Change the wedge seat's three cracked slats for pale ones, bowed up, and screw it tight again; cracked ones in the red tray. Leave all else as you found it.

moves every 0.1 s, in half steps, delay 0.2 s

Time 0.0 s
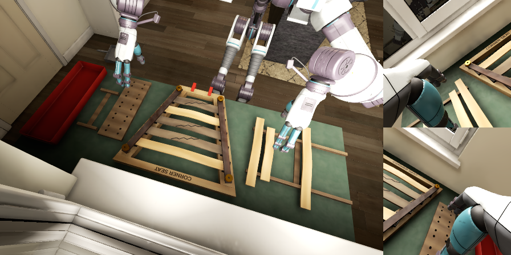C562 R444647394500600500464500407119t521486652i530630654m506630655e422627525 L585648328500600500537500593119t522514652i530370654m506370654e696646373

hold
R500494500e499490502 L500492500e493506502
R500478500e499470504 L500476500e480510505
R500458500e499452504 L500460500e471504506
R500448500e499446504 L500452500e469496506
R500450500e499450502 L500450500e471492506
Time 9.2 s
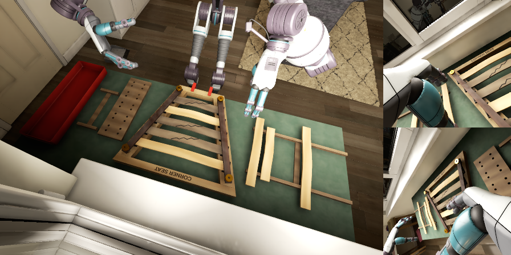C562 R449613395600497491497580441119t521486652i533629654m509630655e365606527 L557635354500600500523500597119t522514652i533371654m509370654e649647417

R464458458545530432500e498490506
R453464455545530430500e498490506
R443470452545530430500e498490506
R435476450548530428500e499490504
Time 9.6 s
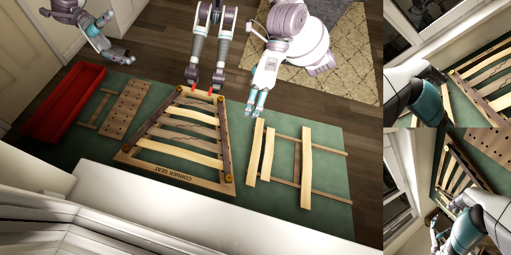C562 R442602385584459464528589464119t521486652i533629654m509630655e365605528 L557635354500600500523500597119t522514652i533371654m509370654e649647417

R431480443549532425500
R437482430551532417500
R452482413553532409500
R476484404552530407500
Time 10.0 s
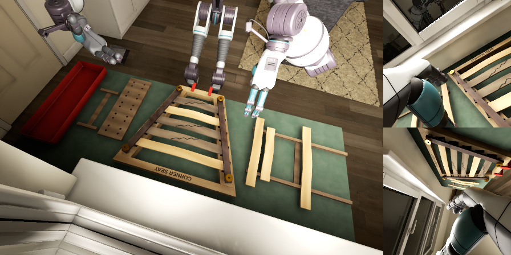C562 R427596373545443432566573483119t521486652i533629654m509630655e365604528 L557635354500600500523500597119t522514652i533371654m509370654e649647417

R499490404551528409500
R515498413551522411500
R526504424550518412500
R537512436550514414500
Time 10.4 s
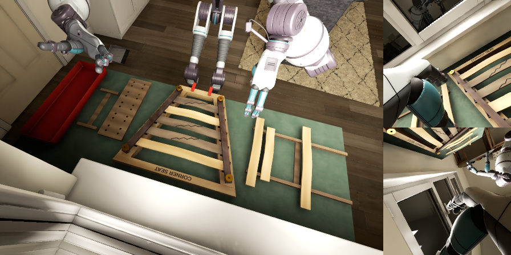C562 R420594353495460408596524485119t521486652i533629654m509630655e366612518 L557635354500600500523500597119t522514652i533371654m509370654e649647417

R549516445551512417500
R561522455553510417500
R571524464552508421500e530536425
R580524475551506423500e532532426
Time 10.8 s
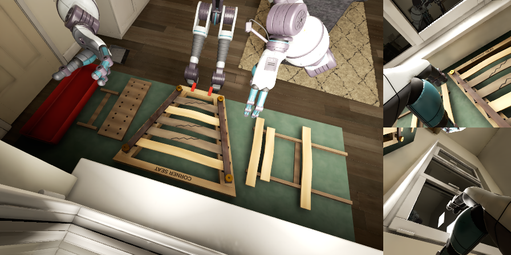C562 R427599340475506403592472474119t521486652i533629654m509630655e370620503 L557635354500600500523500597119t522514652i533371654m509370654e649647417

R587522486552506428500e534526426
R588528496552506434500e534526431
R576530503552508442500e532520440
R554536509549512452500e526514451
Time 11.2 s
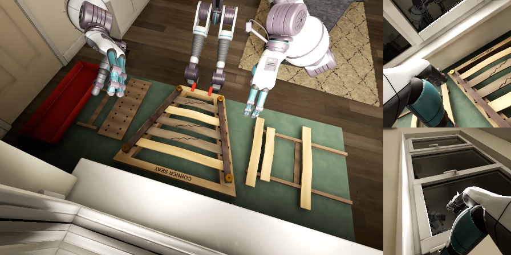C562 R444607336486553416566442453119t521486652i533629654m509630655e376627487 L557635354500600500523500597119t522514652i533371654m509370654e649647417

R528542510546518463500e519508464
R503550511543524473500e514504473
R482552513542530479500
R471552515538532484500
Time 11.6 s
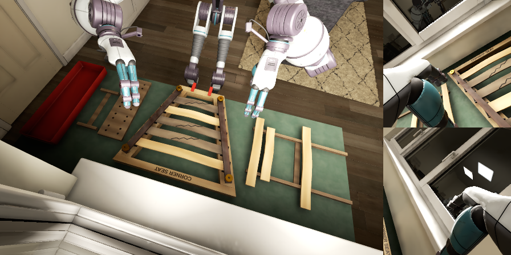C562 R454616338500580440541445427119t521486652i533629654m509630655e382630477 L557635354500600500523500597119t522514652i533371654m509370654e649647417

R464550517535534487500
R462544518532534490500
R463540521529534492500
R465536521527532493500
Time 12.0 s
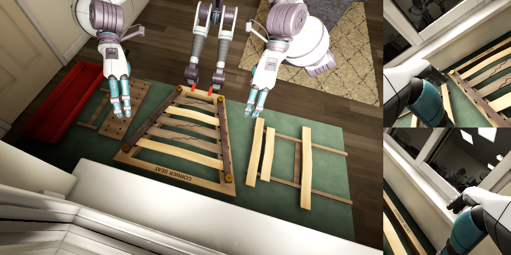C562 R448628343500593463516464408119t521486652i533629654m509630655e383631474 L557635354500600500523500597119t522514652i533371654m509370654e649647417

R469532520523532492500
R471526521521530493500
R474524519520528495500
R476520520518526497500
